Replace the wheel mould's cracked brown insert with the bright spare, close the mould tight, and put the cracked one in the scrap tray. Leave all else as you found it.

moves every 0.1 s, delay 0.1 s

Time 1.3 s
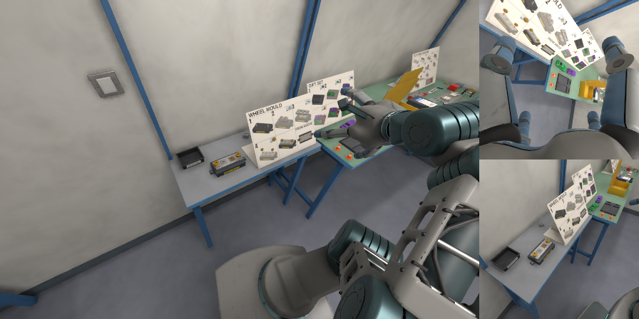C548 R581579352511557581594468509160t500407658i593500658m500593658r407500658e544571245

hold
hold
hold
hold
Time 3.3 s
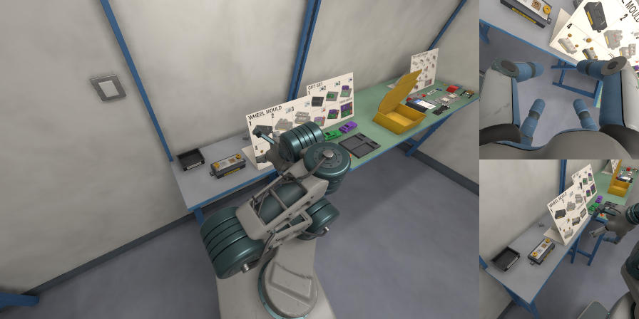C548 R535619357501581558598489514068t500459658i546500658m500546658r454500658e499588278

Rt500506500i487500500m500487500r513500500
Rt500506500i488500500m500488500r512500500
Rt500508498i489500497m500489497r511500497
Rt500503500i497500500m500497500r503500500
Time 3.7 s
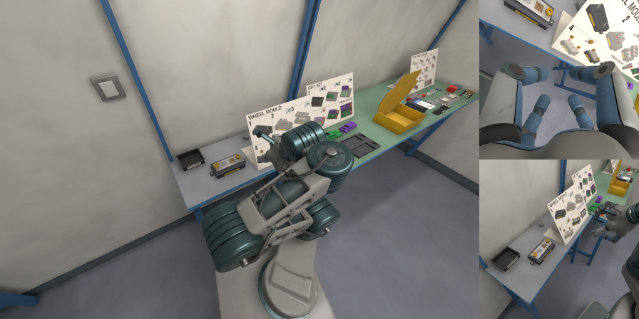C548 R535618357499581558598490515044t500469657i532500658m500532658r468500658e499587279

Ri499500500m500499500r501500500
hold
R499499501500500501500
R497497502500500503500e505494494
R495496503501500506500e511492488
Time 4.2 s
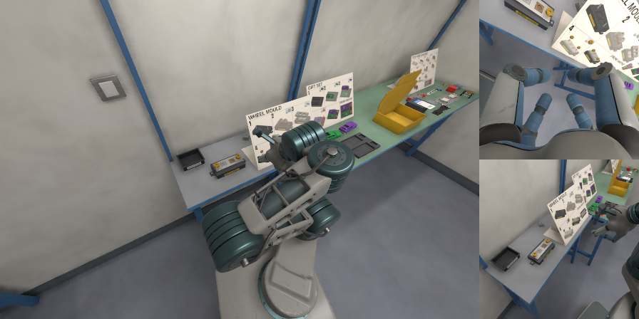C548 R535618357498582558598491515043t500469658i531500658m500531658r469500658e500586278

R494495504501499508500e516489485
R494495505501499509500e519487485
R491495507501499510500e524485484
R490495508500499512500e528484483
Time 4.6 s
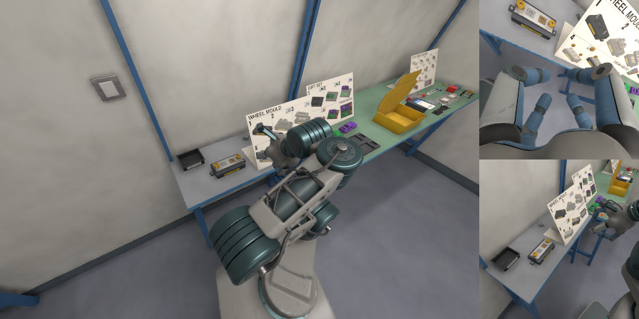C548 R532616359488580558599503517043t500469658i531500658m500531658r469500658e508580272

R488496508499500513500e534482484
R488498509497500513500e537481487
R486501510495500513500e541479491
R484504511494500512500e543479496
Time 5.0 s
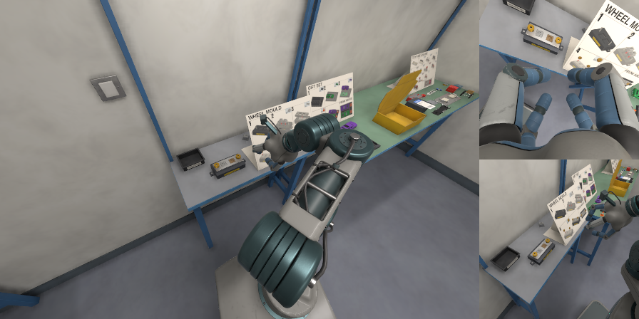C548 R526615363472579555596522517043t500469658i531500658m500531658r469500658e525571267

R482508511493500511500e544480501
R480512510492500509500e543480508
R478517509490501507500e541481515
R477522508489501505500e538482521
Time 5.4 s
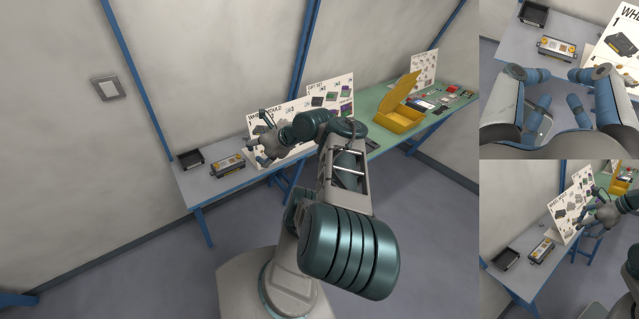C548 R518619367460580545591538513043t500469658i531500658m500531658r469500658e543562271

R476525506490501502500e533484526
R476528504491500499500e527485530
R475530501491500497500e520487533
R476532498492500495500e513489535
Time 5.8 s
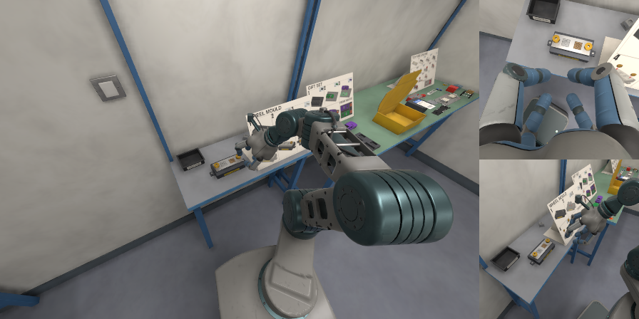C548 R508631369459585532591541506043t500469658i531500658m500531658r469500658e554555284

R478532495494499493500e507491534
R480531493496499491500e501492532
R482530493498498491500e495494530
R484527493500498491500e491496526
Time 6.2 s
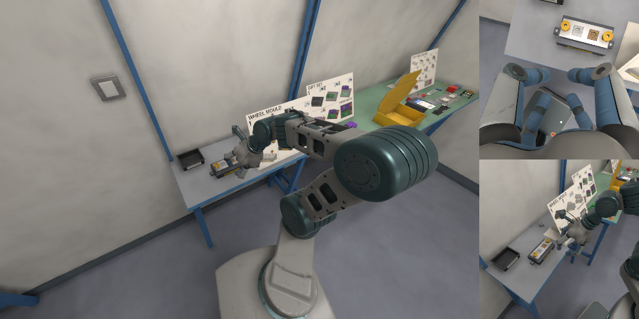C548 R499644366469592524595531504043t500469658i531500658m500531658r469500658e554552299

R487524493501497491500e489498522
R489521493502497491500e487498518
R491518494503497492500e486499515
R493514494503497494500e488499511
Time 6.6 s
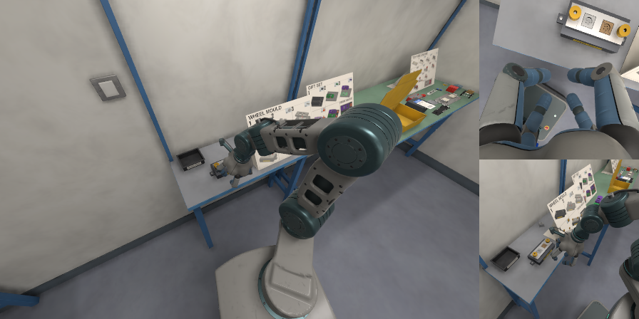C548 R494655363480595524598519508043t500469658i531500658m500531658r469500658e549551307

R494511495503498495500e489500508
R496508496503499496500e491500506
R496505498502499497500e494501504
R499503499501499498500e496500502
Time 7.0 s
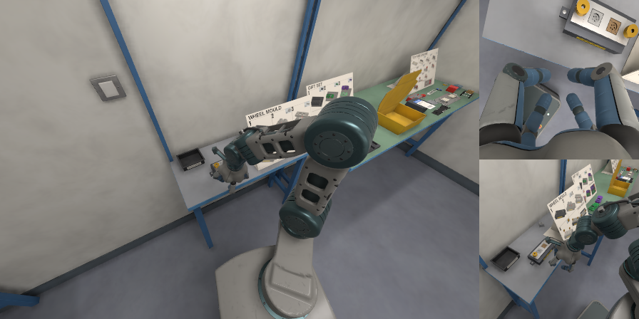C548 R492659362486595528599511512043t500469658i531500658m500531658r469500658e545551310

hold
hold
hold
B505500501
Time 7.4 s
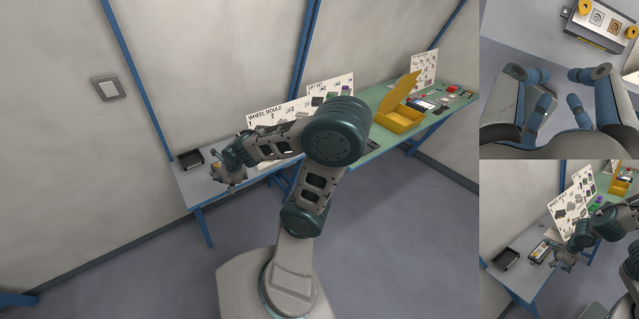C548 R491660362487595529599510512043t500469658i531500658m500531658r469500658e544551310

B516500504
B531500508
B543500511
B551501513
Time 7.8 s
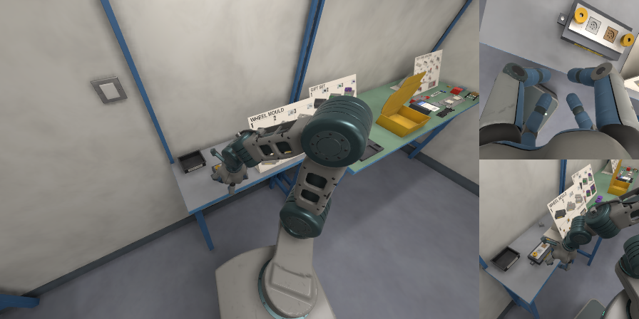C547 R491659362487595529599510512043t500469658i531500658m500531658r469500658e543551313

B554501515
B553501513
B546500510
B534500507
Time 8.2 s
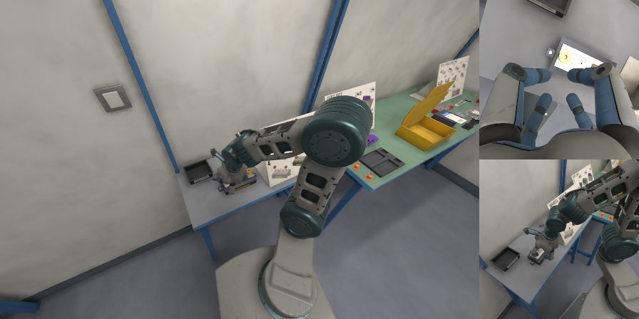C548 R491660361487595528599510512043t500469658i531500658m500531658r469500658e544551312

B519500505
hold
hold
hold
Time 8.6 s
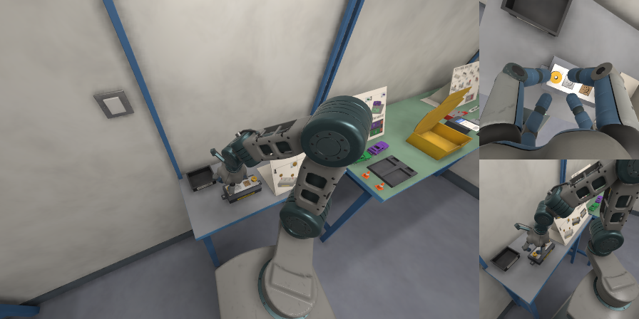C548 R491660362487595528599510512043t500469658i531500658m500531658r469500658e544551310

hold
R499502501497504500500t500501500i499500500m500499500r501500500
R499505502493510500500t500505498i493500498m500493498r507500498
R498510504487520499500t500501500i499500500m500499500r501500500
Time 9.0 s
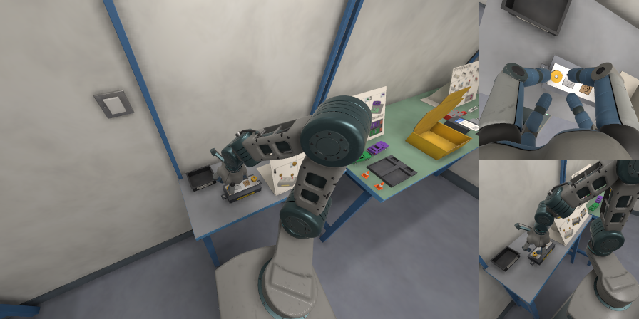C548 R491660362488596526599510508042t500470658i531500657m500531657r469500657e542552312

R497514506482527498500t500506498i491500497m500491497r509500497
R497517506482528497500t500499501i501500501m500501501r499500501
R498519505486524496500
R498518503492515497500
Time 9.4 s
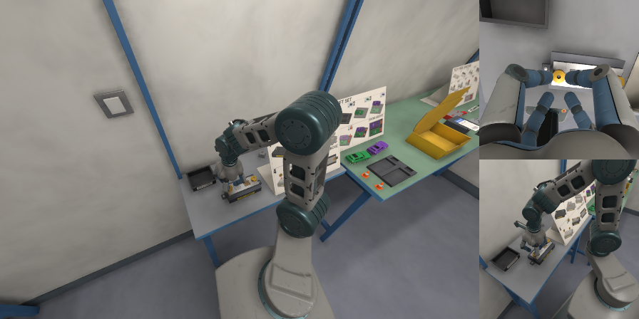C548 R491667363498600505595504470033t500473657i526500656m500526656r474500656e530555323

R499517501496507499500
R500514500
R501511500i501500500m500501500r499500500
R500507500
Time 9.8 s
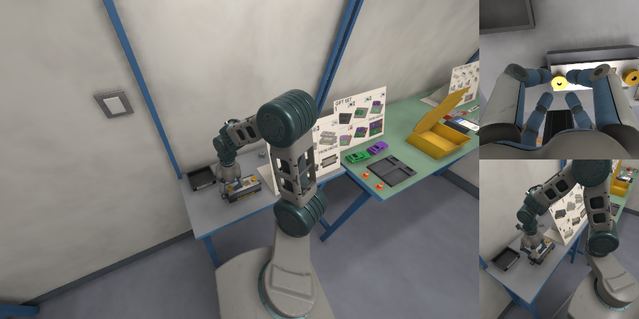C548 R490673364500600500592500460038t500472658i528500658m500528658r472500658e526557328

R500504500
R500502500
hold
hold
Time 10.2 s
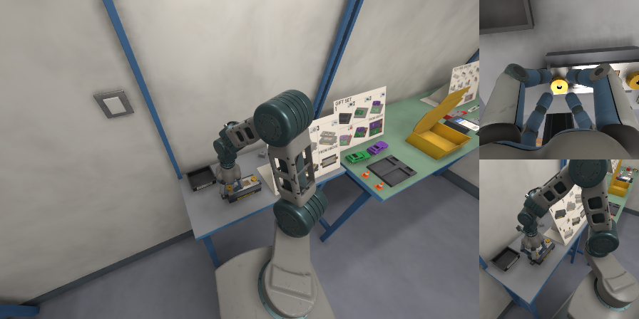C548 R490675364500600500592500460038t500472658i529500658m500529658r471500658e525557328

hold
R500501500t500505500i495500500m500495500r505500500
R500502500500499500500
R500503500500498500500t500505500i495500500m500495500r505500500
R501503501500497500500t500505500i495500500m500495500r505500500
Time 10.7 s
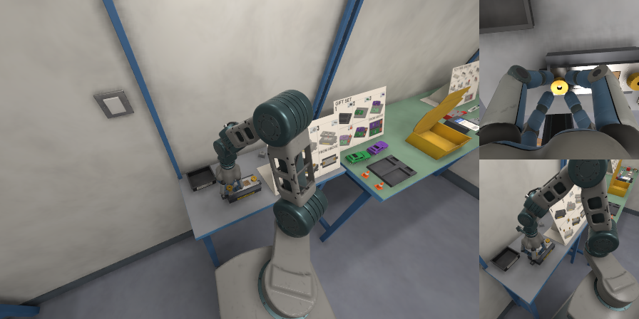C548 R490676364500600500592500461029t500476658i525500658m500525658r475500658e525558329

R501502501500492500500t500505500i495500500m500495500r505500500
R500500500500484500500t500503498i495500498m500495498r505500498
R500500500500466500500t500511494i483500491m500483491r518500491e504503500
R500500500500449500500t500519489i472500483m500471482r529500482
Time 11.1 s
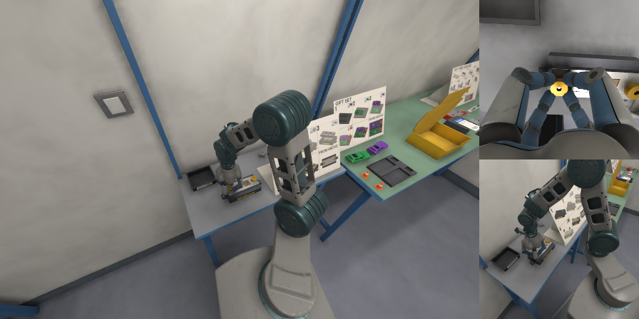C548 R490676364500600500598500479024t500479657i521500657m500522658r478500658e525558329

R500499500500441500500t500522487i468500479m500467478r533500478
R500499500500440500500t500522487i467500478m500467478r534500477
R500499500500440500500t500522487m500466477
R500499500500439500500
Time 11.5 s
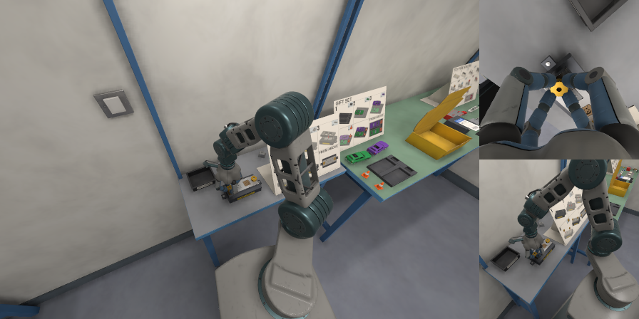C548 R490676364500600500573500568020t500481656i519500656m500520656r480500656e526559329

R500498500500439500500
R501498500500439500500
R500499500500439500500
R500499500500440500500
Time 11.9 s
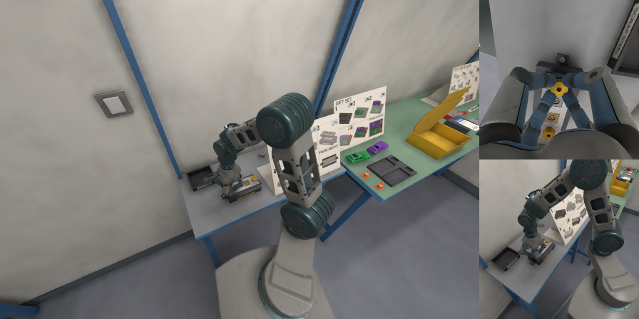C548 R490676364500600500493500600020t500481656i519500656m500520656r480500656e527559329

R500498501500440500500e506504499
R500498501500439500500
R500499501500439500500
R500499501500440500500
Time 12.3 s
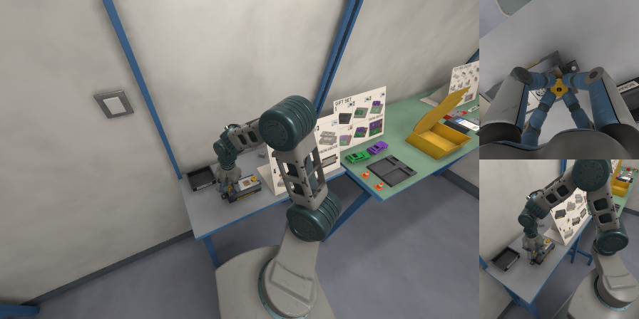C548 R490677364500600500418500557020t500481656i519500656m500520656r480500656e528561329

R500498501500440500500
R500498500500439500500
R500499500500439500500
R500499500500440500500
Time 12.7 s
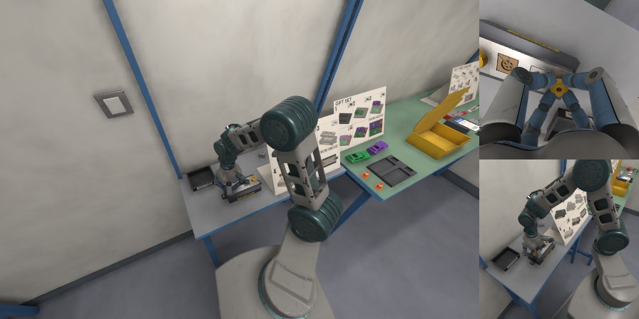C548 R490676364500600500404500472020t500481656i519500656m500520656r480500656e529561329

R500498500500440500500
R500498500500439500500
R500499500501439500500
R500498500501440500500
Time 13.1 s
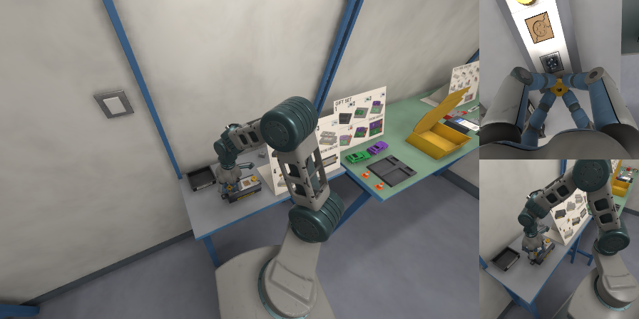C548 R490676364500600500461500408020t500481656i519500656m500520656r480500656e529561329

R499498500500440500500
R499499500500443500500e502503499
R500498500500464500500
R500498500501486500500
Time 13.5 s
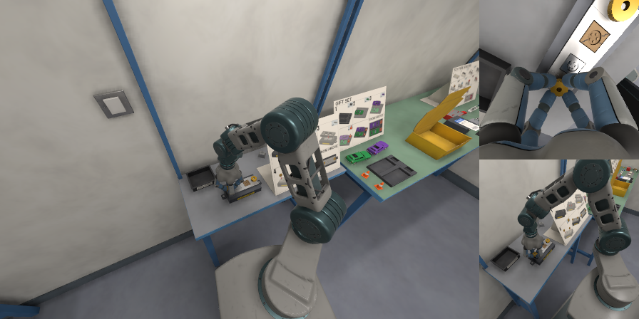C548 R490676364500600500534500406020t500481656i519500656m500520656r480500656e529562328

hold
Rt500519490i470500481m500469480r531500480
Rt500514493i477500486m500476486r524500486
R500499500500501500500t500507497i488500494m500487494r513500494
R500499500500502500500t500501500i499500500m500499500r501500500
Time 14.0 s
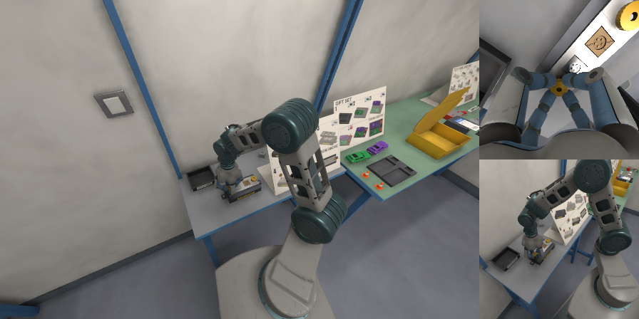C548 R490676364500600500536500407021t500480656i520500656m500520656r480500656e529562328

R500499500500507500500t500498500i502500500m500502500r498500500
R500499500500514500500t500497500i503500500m500503500r497500500
R500500500500528500500t500498499m500502499r498500499
R500500500500545500500
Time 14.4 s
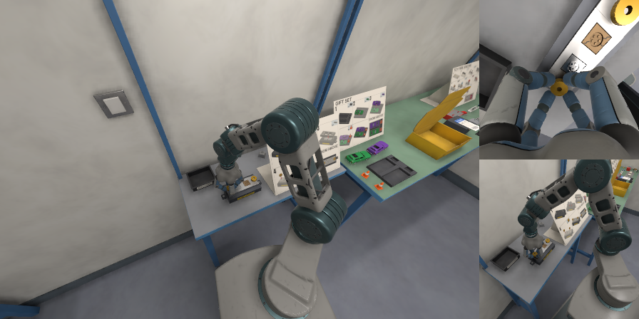C548 R490676364500600500521500402027t500478656i523500657m500523657r477500657e529562328

R500500500500556500500
R500500500500559500500
R500500500500560500500t500499500i501500500m500501500r499500500
R500500500500560500500e501501500
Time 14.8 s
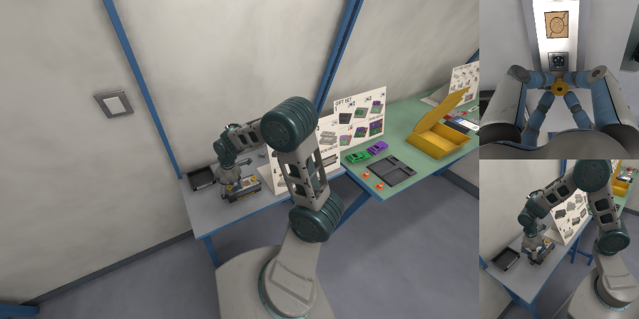C548 R490676364500600500444500417028t500477656i524500657m500524656r476500656e529561329

R501500500500560500500
R501500500500561500500
R500500500500560500500t500499501i501500500r499500501
R499500500500560500500t500498501m500501501
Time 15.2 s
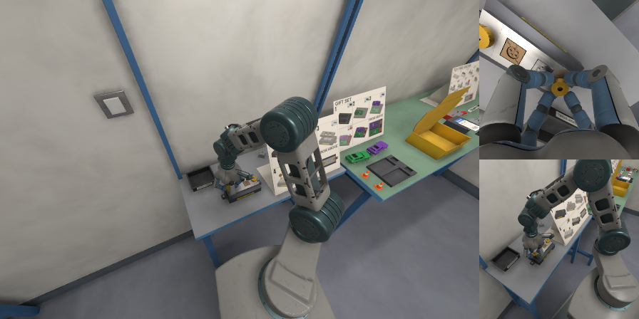C548 R490676364500600500400500491030t500476656i524500657m500525656r475500656e528561329

R500500500500560501500i502500501r498500501
R500500500500560501500m500502501
R500500500500560500500
R500500500499560500500t500499501
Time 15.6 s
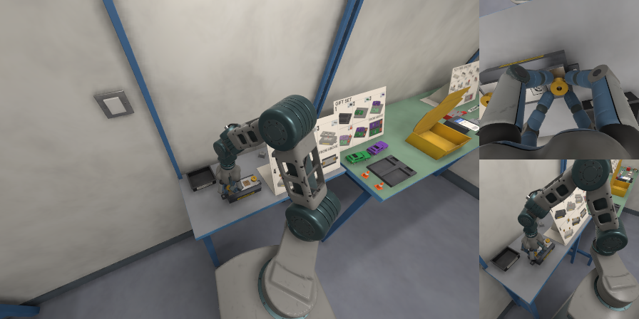C548 R490676364500600500430500572033t500474657i526500658m500526657r474500657e527560329

R500500500500560500500e501502500
R500500500500560500500
R501500500500561500500
R500500500500561501500
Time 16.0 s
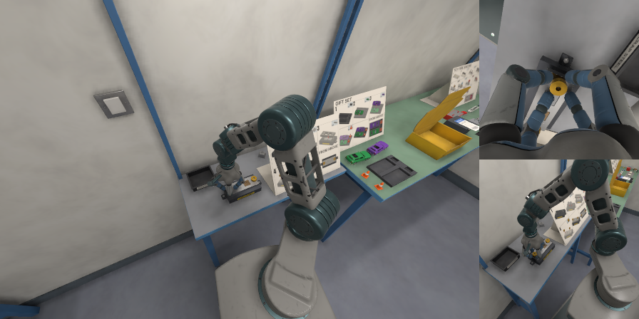C548 R490676364500600500511500599034t500473658i526500658m500527657r474500657e527560329

R500500500500560500500
R501500500500560500500
R500500500500560500500
R500500500500560500500
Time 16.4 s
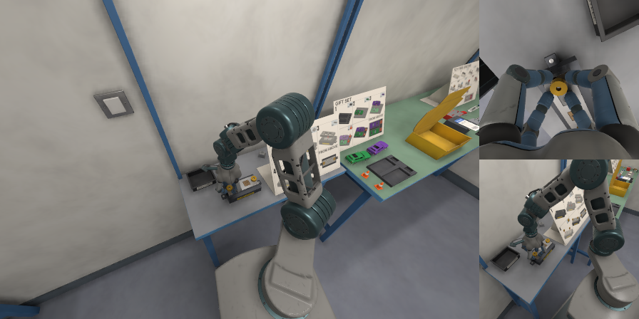C548 R491676364500600500584500554034t500473658i526500658m500527657r474500657e526559329

R500500500500560500500
R500500500500560500500
R500500500500547500500
R500500500500523500500
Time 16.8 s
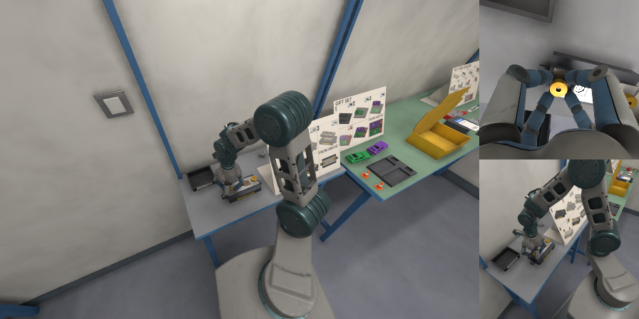C548 R490676364500600500596500471034t500473658i526500658m500527657r474500657e525558329

hold
hold
R500500499t500506500i494500500m500495500r505500500
R500500499500497499500
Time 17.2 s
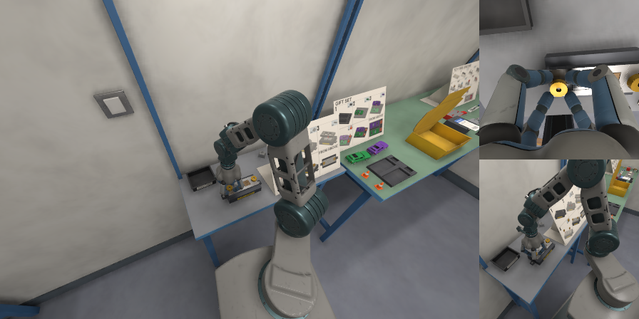C548 R490676364500600500592500460033t500474658i526500658m500526658r474500657e525558329

R500500500500492499500t500506500m500495500r505500500
R500500500500483500500t500501499i498500499m500499499r501500499
R500500500500466500500t500506497i491500496m500491496r509500496
R500500500500449500500t500511494i483500491m500483491r517500491e505503499
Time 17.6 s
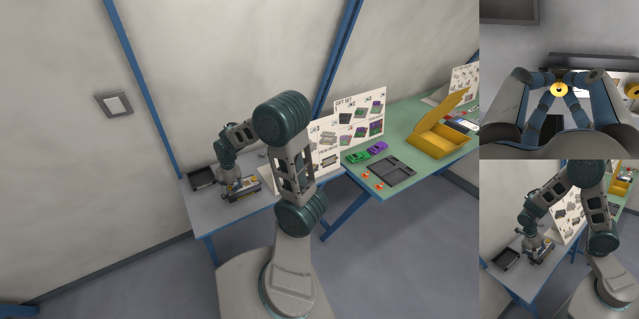C548 R490676364500600500599500487024t500479657i521500657m500522657r478500657e525558329

R500499500500441500500t500515492i478500488m500479489r522500488
R500499500500440501500t500514493r521500489
R500499500500440500500
R500499500500439500500t500513494i480500489
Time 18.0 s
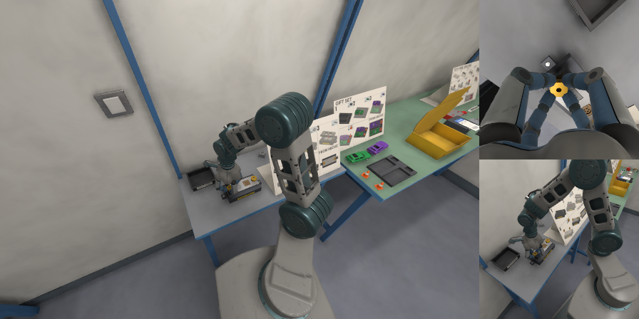C548 R490676364500600500574500567021t500480656i520500657m500520656r479500656e526559329

R500499500500439500500
R500499500500439500500
R500499500500439500500
R500499501500439500500
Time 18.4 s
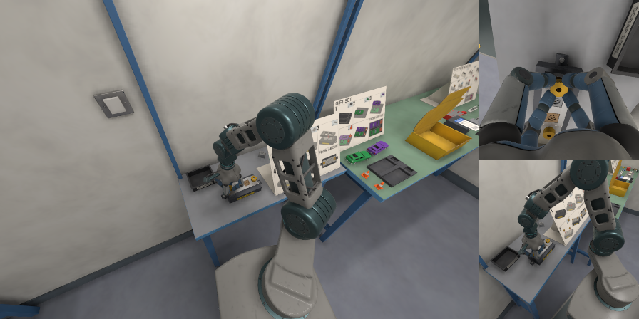C548 R490676364500600500493500600021t500480656i520500657m500520656r479500656e527559329

R500499501500440500500
R500499501500440500500
R500499501500439500500e504504500
R500499501500439499500
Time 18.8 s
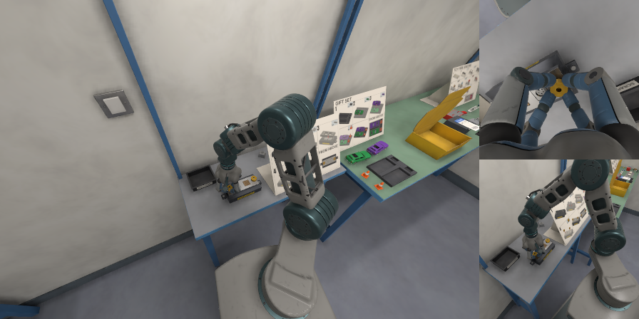C548 R490676364500600500418500558021t500480657i520500657m500520656r479500656e528560329

R500499501500439500500
R500499501500440500500
R500499501500440500500
R500499501500439500500
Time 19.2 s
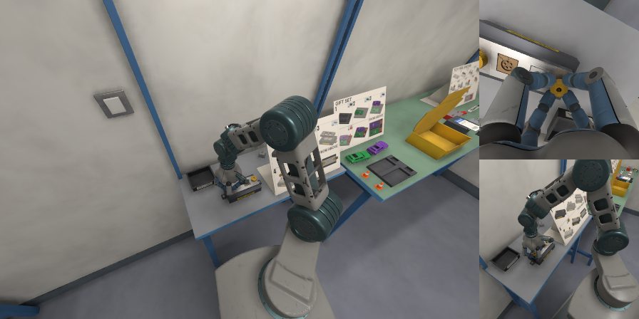C548 R490676364500600500404500473021t500480657i520500657m500520656r479500656e528561329

R500499501500439500500
R500499501501439500500
R499499500501440500500
R499499500500440500500
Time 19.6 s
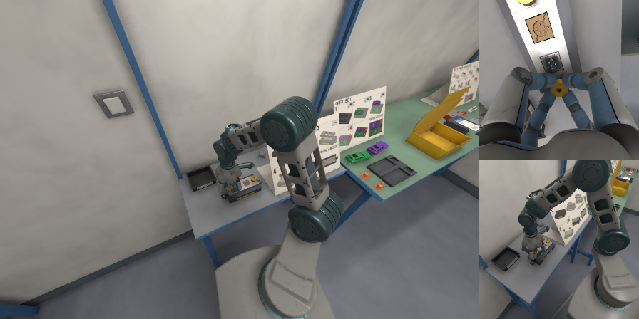C548 R490676364500600500461500408021t500480657i520500657m500520656r479500656e529561329

R499499501500439500500e504503498
R500499500500443500500
R499499500500464500500
R499499500500486500500
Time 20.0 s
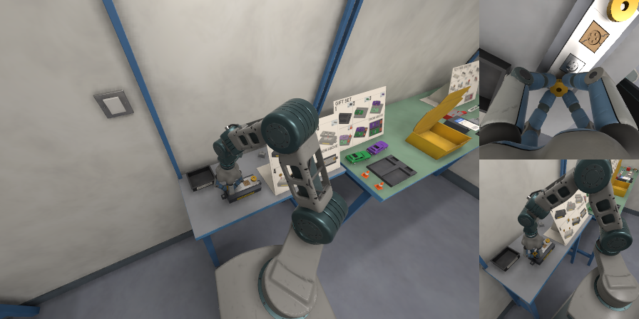C548 R490676364501600500534500406021t500480657i520500657m500520656r479500656e529562328

hold
hold
R499499500500502500500t500510495i484500492m500485492r515500492
R499499500500504500500t500503499i495500498m500495498r505500498
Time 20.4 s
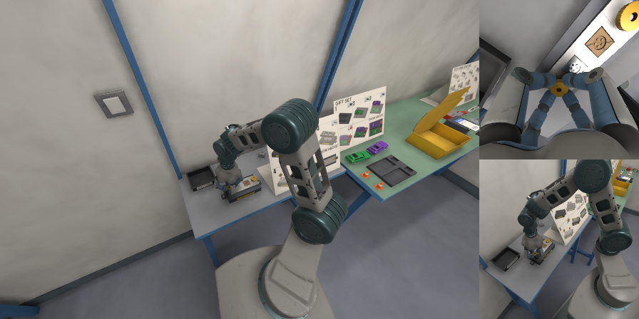C548 R490676364501600500536500407021t500480657i520500657m500520656r479500656e529562328

R499499500500510500500t500499500i501500500m500501500r499500500
R499499500500520501500t500497500i503500500m500503500r497500500
R500499500500537501500t500496500i503500500m500503500r496500500
R500500499500552500500t500497500r497500500
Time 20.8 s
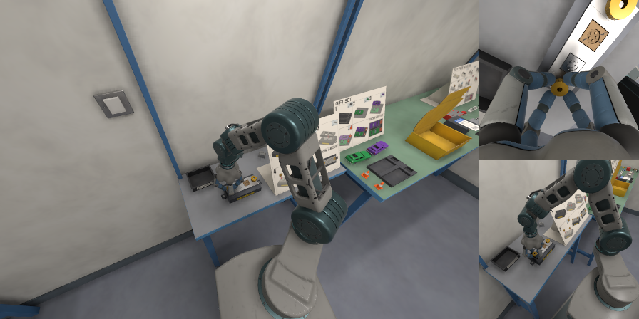C548 R490676364500600500506500400028t500477657i523500657m500524657r477500657e530562328

R500500500500559499500r499500500
R501500500500561500500
R501500500500561500500
R500500500500560500500i501500500
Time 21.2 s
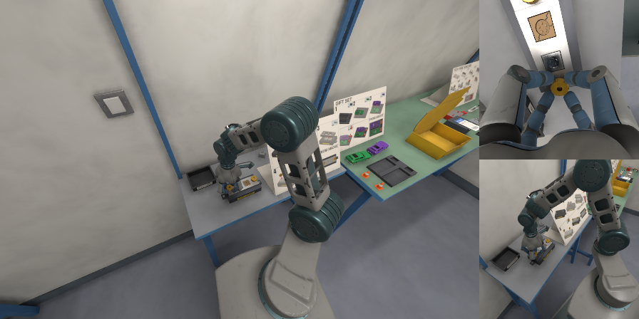C548 R490676364500600500427500432030t500475657i524500657m500525657r475500657e529561328

R500500500500560500500t500499500i502500500m500501500r499500500e500501500
R500500500500560500500
R501500500500560500500t500498501m500502501r498500501
R500500500500560500500i501500500
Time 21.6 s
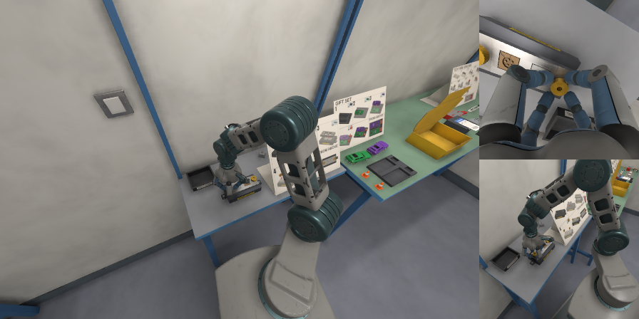C548 R490676364500600501401500513032t500474657i526500657m500525657r475500657e528561329

R500500500500560500500
R500499500500560501500
R500500500500560501500
R500500500500560500500e500502501
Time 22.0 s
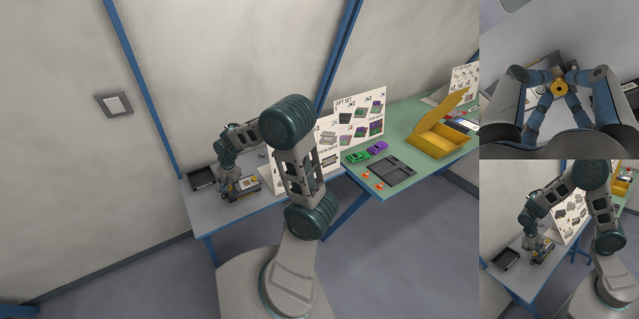C548 R490676364500600501447500585034t500473658i526500657m500527658r473500658e527560329

R500500500500560500500
R500500500500561501500
R500500500500561501500
R500500500500560500500
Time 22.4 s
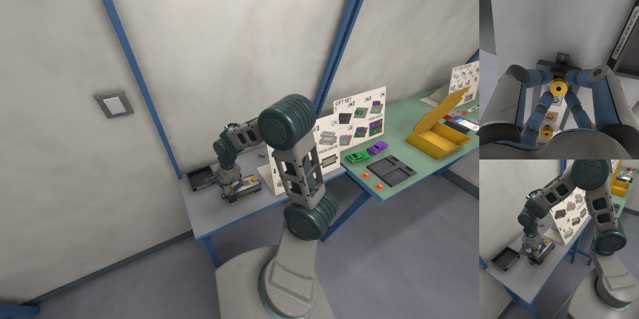C548 R490676364500600500533500594034t500473658i526500657m500527658r473500658e527560329

R500500500500560500500
R500500500500560500500
R500500500500560500500
R500500499500560500500
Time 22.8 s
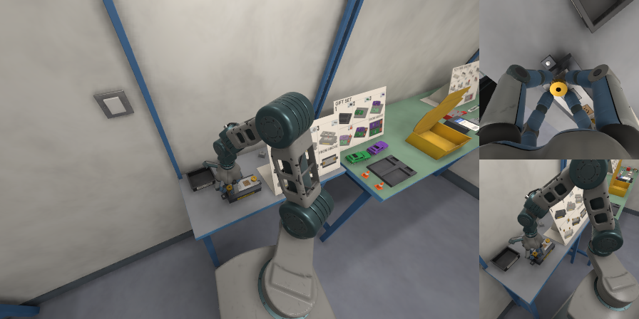C548 R490676364500600500594500534034t500473658i526500657m500527658r473500658e526559329

R500500500500560500500
R500499500500556500500e500500500
R500500500500536500500
hold
